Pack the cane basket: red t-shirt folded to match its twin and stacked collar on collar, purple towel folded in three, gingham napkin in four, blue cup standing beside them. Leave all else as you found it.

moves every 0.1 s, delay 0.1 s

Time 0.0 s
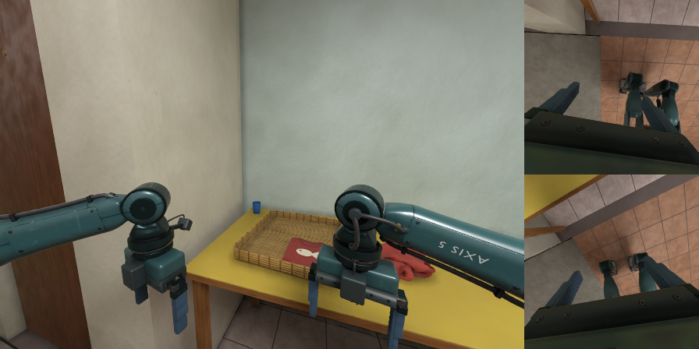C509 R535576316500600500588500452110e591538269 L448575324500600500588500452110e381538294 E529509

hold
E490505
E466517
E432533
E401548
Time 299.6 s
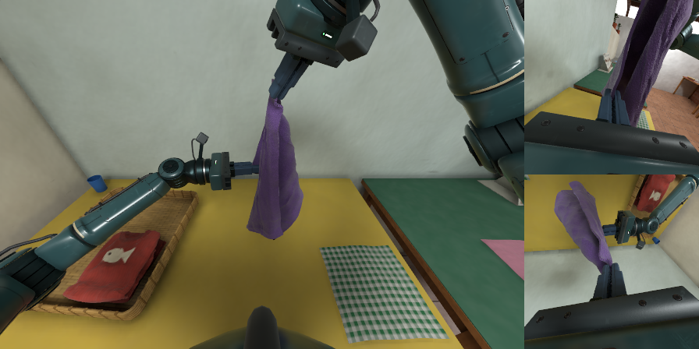C536 R503516337458581541413477456004e581521305 L496565352598504519519500402003e395578285 E500536

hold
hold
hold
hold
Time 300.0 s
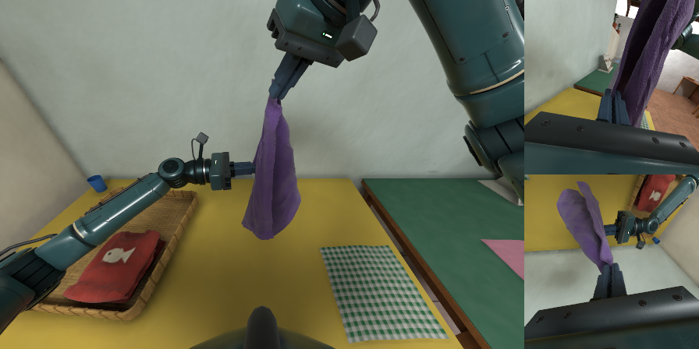C536 R503516337458581541413477456004e581521305 L496565352598504519519500402003e395578285 E500536

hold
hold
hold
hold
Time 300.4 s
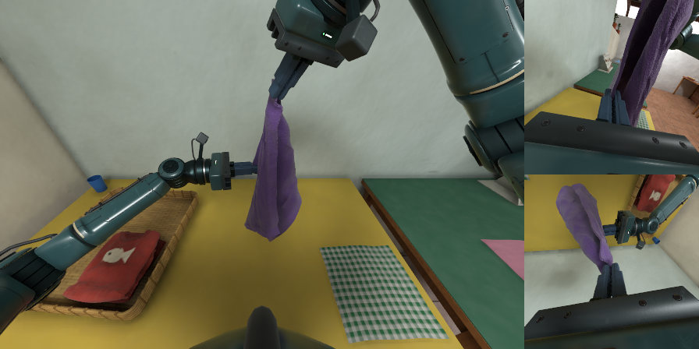C536 R503516337458581541413477456004e581521305 L496564352598504519519500402003e395578285 E500536

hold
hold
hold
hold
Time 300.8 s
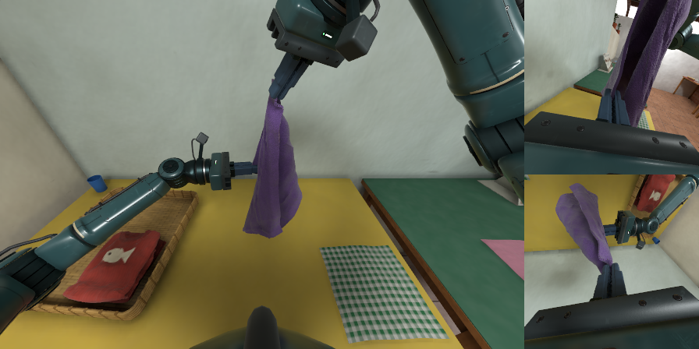C536 R503516337458581541413477456004e581521305 L496564352598504519519500402003e395578285 E500536

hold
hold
R502503502499498500500 L490495502500502507500
R504507504497496499500 L479490504499503514500
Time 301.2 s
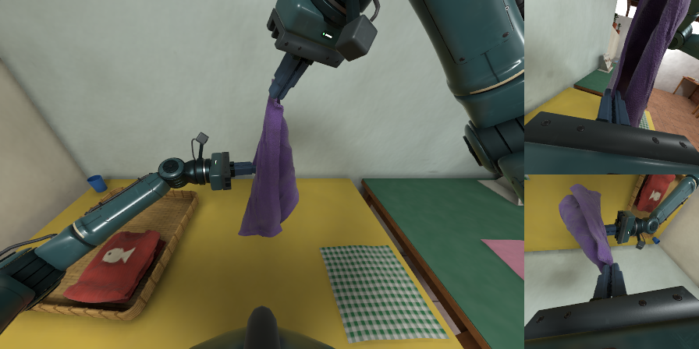C536 R503517338458581540413478455004e581522305 L494564352598507518518500402003e394576286 E500536

R506508505496494499500 L473487505498503518500
R506508504496494498500 L473488505497503518500
R506508504497494498500 L474488505498504518500
R505508504497494499500 L474488505498504517500
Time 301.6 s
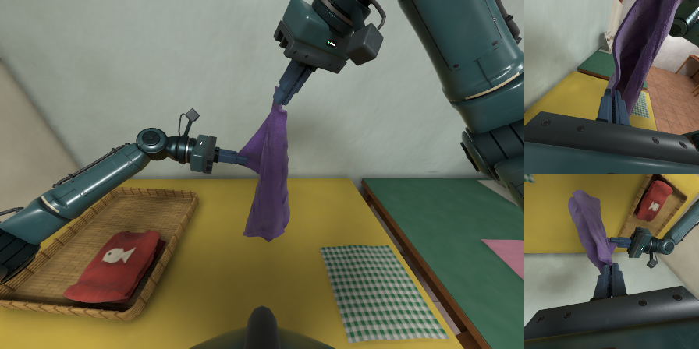C536 R506520339457584532417477449004e582524305 L483558354594533512513501401003e389561289 E500536

R505508504496494499500 L473487505498503517500e498468508
R505508504496494498500e503501499 L473487504498503518500e500467508
R505508505497494498500e504498498 L479484500499503517500
R504508505498495499500e504498498 L487483495499503516500
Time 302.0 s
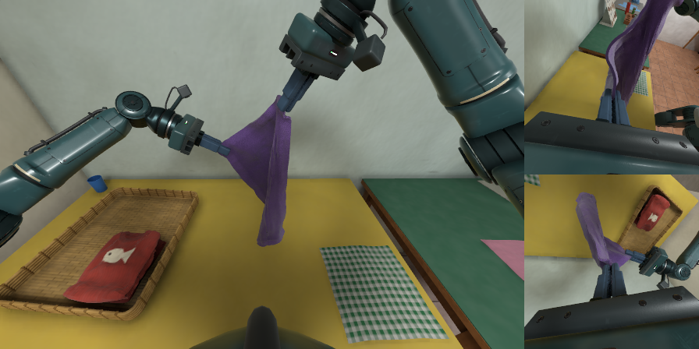C536 R508524341457587525421476444004e583526305 L473553356584553508509500400003e389551292 E500536

R504508506499495499500 L491481492499502516500
R503507506499495498500 L491481492500502516500
R503508506498495498500 L490481492500503516500
R503508506498495498500 L489481492499503516500
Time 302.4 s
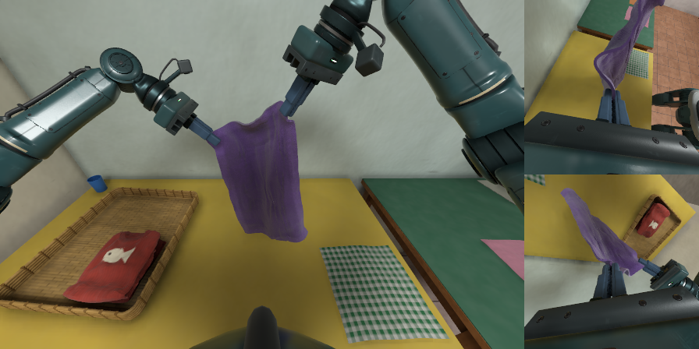C536 R509527344457589519425477438004e583526305 L468544352568573504505501400003e392537295 E500536

R504508506498495498500 L489480492499502516500
R504508505498495499500 L490480492499502515500
R503508505498495499500 L490480492500503515500
R503508505498495498500 L490481493500503515500
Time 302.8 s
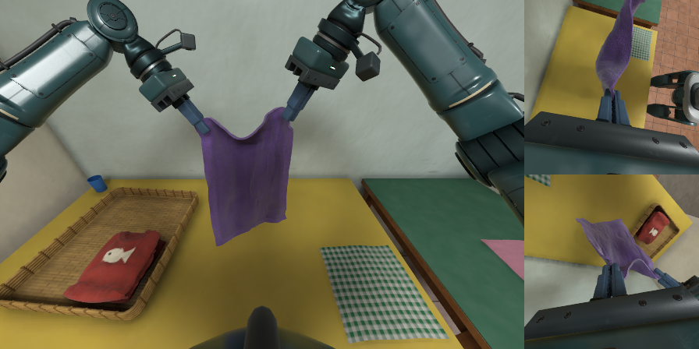C536 R511531346458590513429476434004e582528306 L463535348550587501502500400003e396526298 E500536

R502505504 L494488495500502509500
hold
L499500500
R500499500500499500500 L499500501500500500500
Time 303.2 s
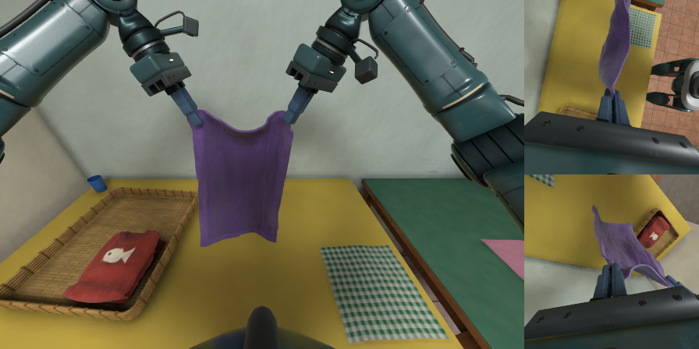C536 R511532347459591511430477432004e582528306 L462532347543590500500500400003e399523298 E500536

hold
R500500499
hold
R500500500
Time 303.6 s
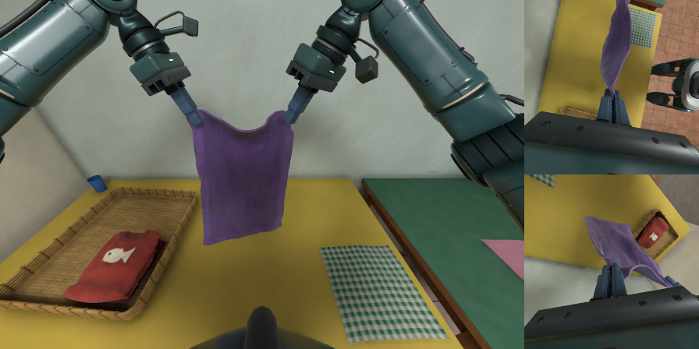C536 R511532347459591511431477432004e582528306 L461532347543590500500500400003e399523298 E500536

hold
hold
hold
hold
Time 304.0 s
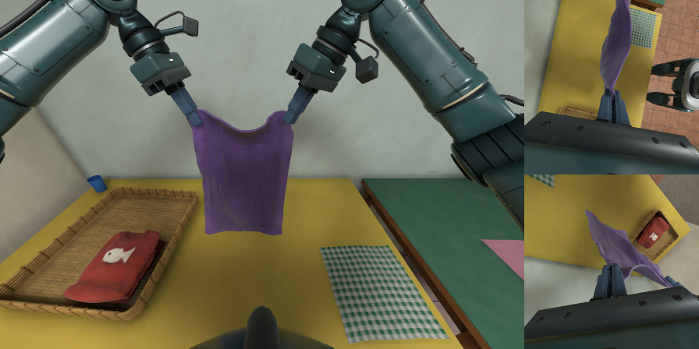C536 R512532347459591511431477432004e582528306 L461532347543590500500500400003e399523298 E500536

hold
hold
hold
hold
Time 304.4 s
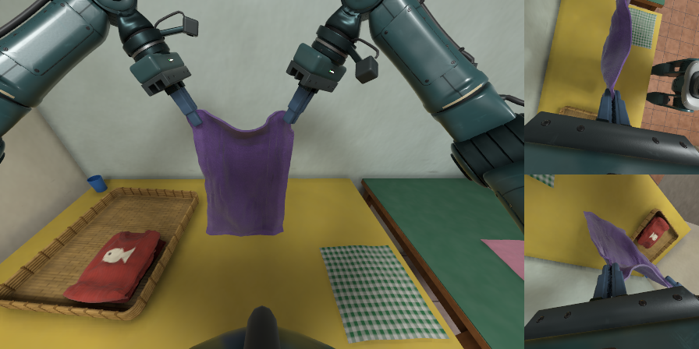C536 R512532347459591511431477432004e582528306 L461532347543590500500500400003e399523298 E500536

hold
hold
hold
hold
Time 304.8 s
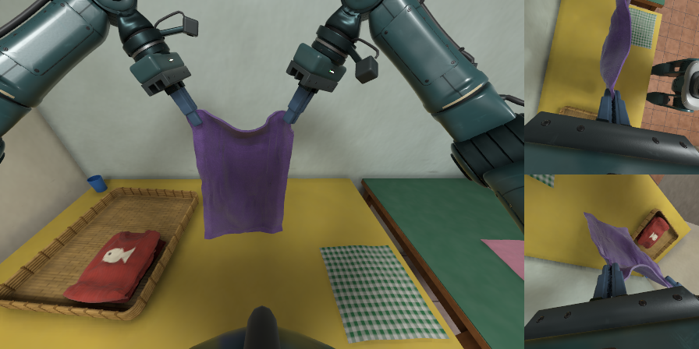C536 R512532347459591511431477432004e582528306 L461532347543590500500500400003e399523298 E500536

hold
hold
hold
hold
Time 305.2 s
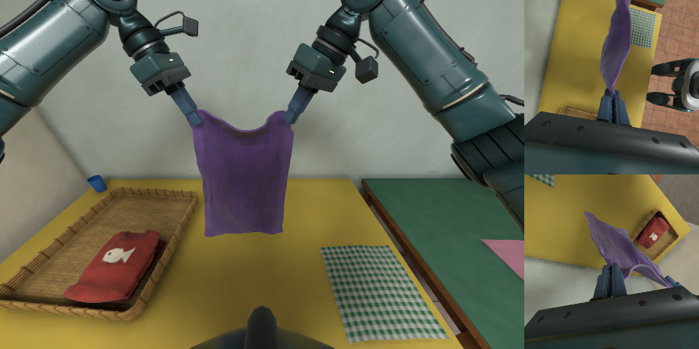C536 R512532347459591511431477432004e582528306 L461532347543590500500500400003e399523298 E500536

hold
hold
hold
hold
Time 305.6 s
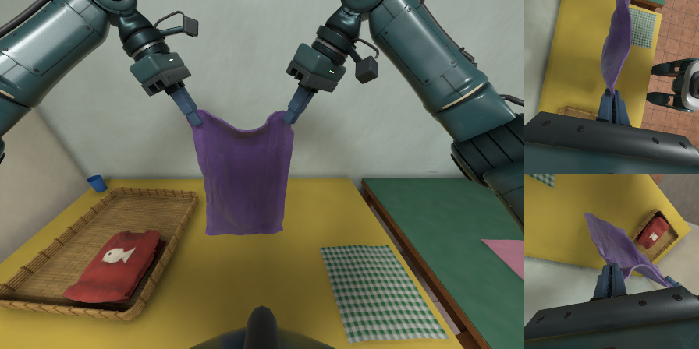C536 R512532347459591511431477432004e582528306 L461532347543590500500500400003e399523298 E500536

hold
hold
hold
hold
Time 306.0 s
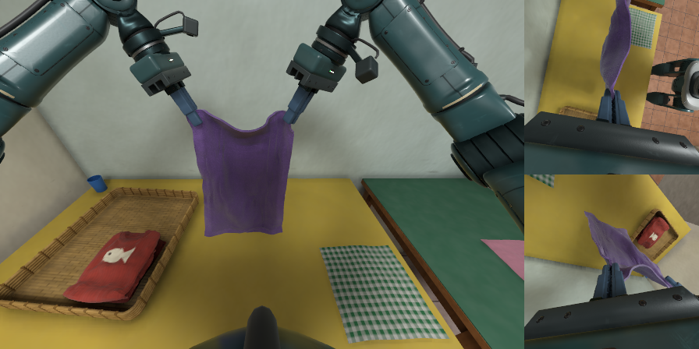C536 R512532347459591511431477432004e582528306 L461532347543590500500500400003e399523298 E500536

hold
L499500500
L497500500
L495500500
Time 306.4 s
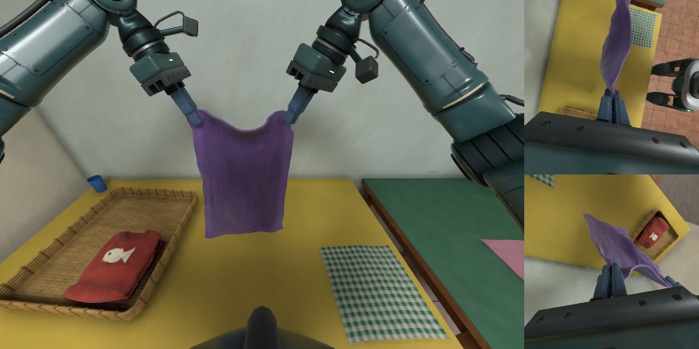C536 R512532347459591511431477432004e582528306 L461532347543590500500500400003e398523298 E500536

L494500500
L494500499
L494500500
L494500500
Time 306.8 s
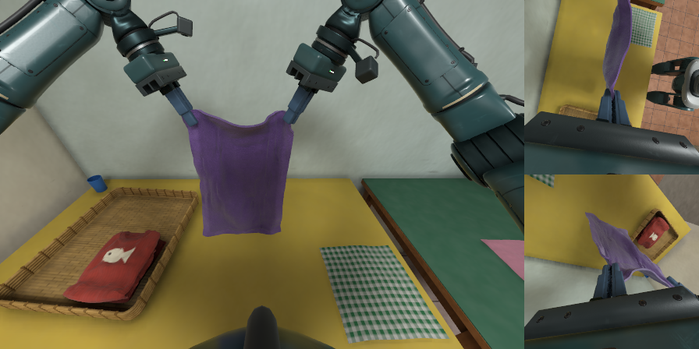C536 R512532347459591511431477432004e582528306 L458532347543590500500500400003e397523297 E500536

L494500500e497498498
L494500500e496497496
L494500500
L494500500
